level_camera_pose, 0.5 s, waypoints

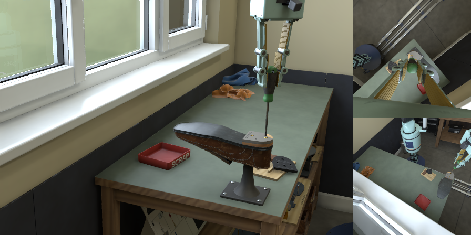R 263 283 1253, -1 100 1, -95 0 -31, 31. Base. Camera 1429, 1 31 95, 100 -2 0
R566571563499600501405500469031 B500500500

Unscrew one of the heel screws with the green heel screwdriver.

R566572563499600501405500470000
